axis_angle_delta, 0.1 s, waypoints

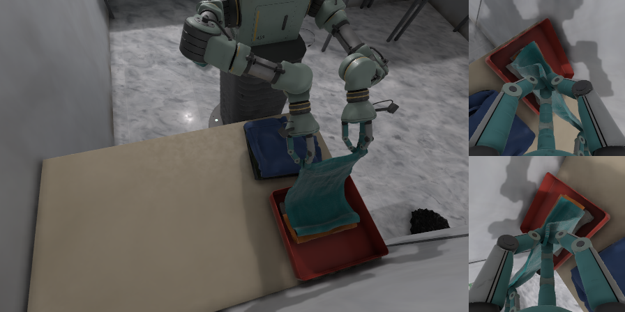R 683 -100 278, 77 0 -64, -64 1 -77, 0, tips 0 -10 147, 4 5 146, -5 4 147. L 685 86 279, 77 0 -64, 64 -1 77, 1, tips 0 8 148, 2 -8 146, -7 -6 148. Base. Camera 891 -415 897, -41 16 -90, 28 96 5

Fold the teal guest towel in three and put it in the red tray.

right position: -0.9 0.0 0.5; rotation: -0.64 0.76 0.01 0.5; gripper: 3.7; thumb: 0.0 2.8 -1.9; index: -3.1 -2.0 -2.9; middle: 3.3 -2.0 -3.1
left position: -0.8 -0.1 0.5; rotation: -0.65 0.76 -0.04 0.6; gripper: 3.9; thumb: 0.0 -2.9 -2.0; index: -2.8 2.2 -2.9; middle: 3.4 2.2 -3.2
base: 0.0 0.0 0.0
